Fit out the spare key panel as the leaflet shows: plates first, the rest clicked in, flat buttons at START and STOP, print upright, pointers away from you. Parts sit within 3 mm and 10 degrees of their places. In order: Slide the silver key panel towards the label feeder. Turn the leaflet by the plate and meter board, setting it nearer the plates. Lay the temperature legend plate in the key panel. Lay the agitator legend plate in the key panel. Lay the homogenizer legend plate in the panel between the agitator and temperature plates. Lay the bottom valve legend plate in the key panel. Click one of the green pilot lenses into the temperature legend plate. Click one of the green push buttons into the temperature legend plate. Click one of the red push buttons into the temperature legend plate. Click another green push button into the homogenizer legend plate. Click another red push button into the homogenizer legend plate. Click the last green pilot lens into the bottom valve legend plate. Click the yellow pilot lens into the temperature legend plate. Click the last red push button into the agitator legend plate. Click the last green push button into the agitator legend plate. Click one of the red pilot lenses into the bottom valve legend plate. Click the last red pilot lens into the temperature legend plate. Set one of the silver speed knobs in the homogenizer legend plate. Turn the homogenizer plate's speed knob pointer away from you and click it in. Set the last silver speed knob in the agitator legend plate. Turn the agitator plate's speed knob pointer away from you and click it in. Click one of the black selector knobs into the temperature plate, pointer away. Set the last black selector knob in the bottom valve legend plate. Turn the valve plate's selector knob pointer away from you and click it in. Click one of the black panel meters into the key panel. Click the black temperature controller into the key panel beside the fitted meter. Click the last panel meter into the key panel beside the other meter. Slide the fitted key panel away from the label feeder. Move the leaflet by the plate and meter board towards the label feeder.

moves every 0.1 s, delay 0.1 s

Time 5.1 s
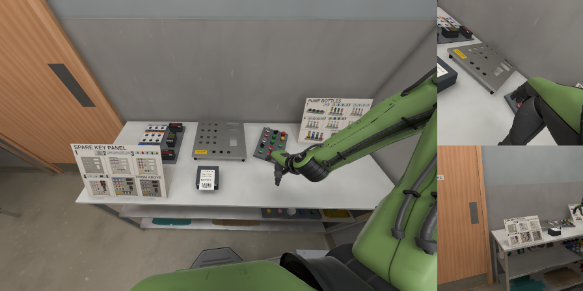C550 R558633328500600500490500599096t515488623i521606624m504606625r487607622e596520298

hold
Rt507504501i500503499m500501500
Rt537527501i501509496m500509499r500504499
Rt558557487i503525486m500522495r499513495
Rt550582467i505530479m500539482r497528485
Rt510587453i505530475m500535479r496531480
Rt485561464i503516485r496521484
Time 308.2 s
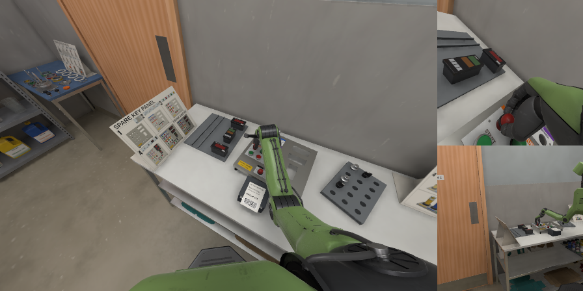C550 R553652380500600500523500597016t515531625i523562625m506562625r490543556e555622285

R499505500
R500503500
hold
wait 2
Rt500508498i500497499m500496498
R500499500t499500500i500499500m500499500
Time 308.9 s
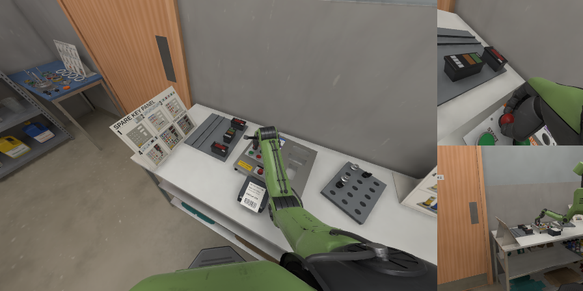C550 R553654380500600500522500598016t515531625i523562625m506562625r490543556e555623284

Rt500499500i500502500m500502500
R500497500t500497500i500503500m500503500
R500491500t500497500i500504500m500504500
R500485500500501500500t500503499i500496500m501500500r500497510
R500487500t500503499i500496500m501500500
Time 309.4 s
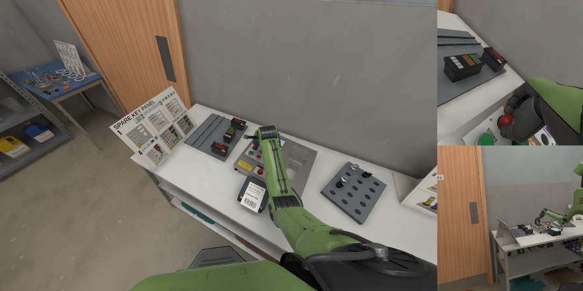C550 R553653380500600500522500597022t515528625i524565625m506565625r490543556e555622285

R500491500t500502500i500496500
Ri500496500m500501500
Rt500499500i500496500
R500501500i500495500
Ri500495500
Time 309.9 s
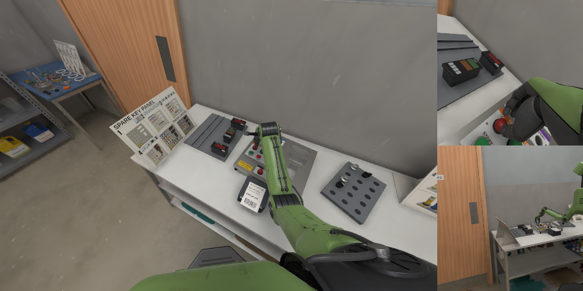C550 R553649380500600500523500597018t515530625i524559625m506566625r490540566e555622286

R500502500i500495500
R500503500i500495500
R500507500t500504499i499499499m500498499
R500509500t501509498i499498499m500495499r500501498
R500510500t500504500i500499500m500495500r500500501
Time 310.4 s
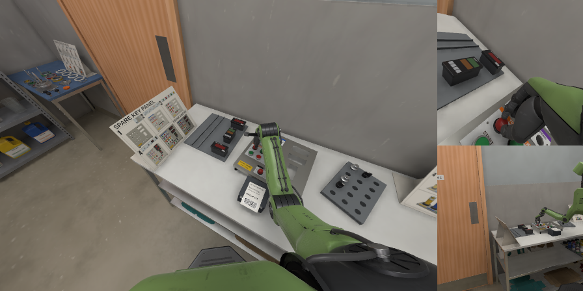C550 R553651380500600500523500597012t515531624i523552625m506565625r490540566e555622285

R501510499t500502501i501502501r500500501
R501511498t500495501m500496500
R501513498t500496501i500502500m500496500
R501513499m500496500
R502513499m500496500
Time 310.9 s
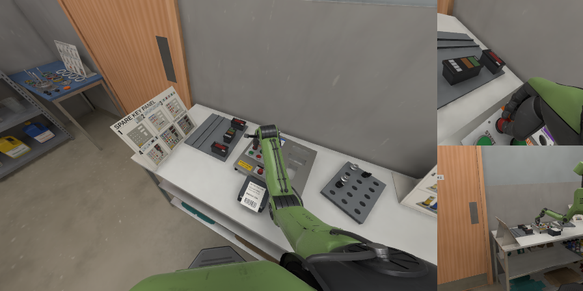C549 R553652381500600502523499597006t515535623i524553625m506558625r490540566e555622286

Rt500501500i500499500m500499499
Rt501504499i499498499m500498498r500500498
R502513498r500500497
R502515498
R502517498r500500497
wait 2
